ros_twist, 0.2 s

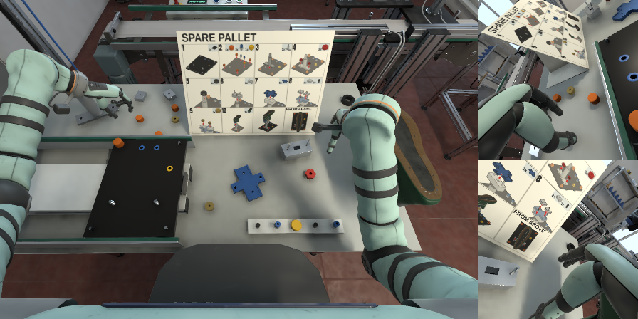R 457 -250 120, 0 0 -100, 94 -34 1, 81, tips 13 -10 103, 18 89 104, 3 90 105. L 551 349 106, -2 -1 -100, -55 84 0, 19, tips 13 -17 104, 13 -62 105, 5 -36 61. Base. Head 0 54. Camera 120 1 587, 49 0 -87, 0 -100 0

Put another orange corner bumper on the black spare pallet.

right_twist: {linear: {x: 0.003, y: -0.001, z: -0.002}, angular: {x: 0.00, y: 0.00, z: 0.00}}
right_gripper: {position: 0.081}
right_thumb: {thumb_x: 0.000, thumb_y: 0.000, thumb_z: 0.000}
right_index: {index_x: 0.000, index_y: 0.000, index_z: 0.000}
right_middle: {middle_x: 0.000, middle_y: 0.000, middle_z: 0.000}
left_twist: {linear: {x: 0.182, y: -0.001, z: -0.152}, angular: {x: -0.01, y: -0.02, z: 0.67}}
left_gripper: {position: 0.022}
left_thumb: {thumb_x: 0.000, thumb_y: 0.000, thumb_z: 0.000}
left_index: {index_x: 0.000, index_y: 0.000, index_z: 0.000}
left_middle: {middle_x: 0.000, middle_y: 0.000, middle_z: 0.000}
cmd_vel: {linear: {x: 0.000, y: 0.000}, angular: {z: 0.00}}
head: {pan: 0.00, tilt: 0.00}
